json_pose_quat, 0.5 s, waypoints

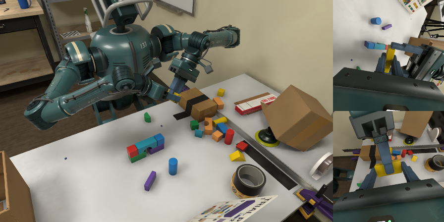R 430 9 276, -3 81 -59, 98 13 12, 67. L 432 20 274, 17 -61 -77, 3 -78 63, 16. Base. Camera 999 -353 744, -67 41 -63, 52 85 0
{"right": {"position": [0.430, 0.009, 0.276], "rotation": [0.301, -0.569, -0.687, -0.336], "gripper": 0.067}, "left": {"position": [0.432, 0.020, 0.274], "rotation": [0.330, 0.940, 0.043, 0.076], "gripper": 0.016}, "base": [0.000, 0.000, 0.000]}

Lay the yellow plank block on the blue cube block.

{"right": {"position": [0.431, 0.009, 0.276], "rotation": [0.300, -0.572, -0.685, -0.338], "gripper": 0.057}, "left": {"position": [0.431, 0.019, 0.274], "rotation": [0.330, 0.940, 0.042, 0.075], "gripper": 0.027}}
